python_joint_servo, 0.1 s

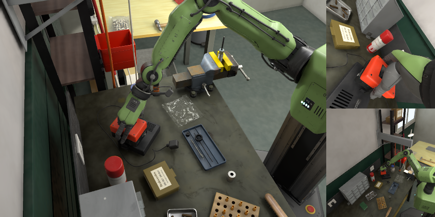R joints -43 143 96 2 113, 600 -359 876, 14 -23 -96, 89 45 2, 89, tips 14 -7 124, 24 101 126, 6 95 126, -11 43 56. Torso joints 536. Camera 852 206 1678, -38 -54 -75, -81 58 0
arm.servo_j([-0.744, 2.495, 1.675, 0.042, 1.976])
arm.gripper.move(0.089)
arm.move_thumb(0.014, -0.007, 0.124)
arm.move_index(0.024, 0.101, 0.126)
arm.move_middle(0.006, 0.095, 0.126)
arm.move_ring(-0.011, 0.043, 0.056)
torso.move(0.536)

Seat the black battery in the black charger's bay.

arm.servo_j([-0.746, 2.491, 1.682, 0.028, 1.970])
arm.gripper.move(0.075)
arm.move_thumb(0.015, 0.027, 0.126)
arm.move_index(0.023, 0.091, 0.128)
arm.move_middle(0.006, 0.080, 0.126)
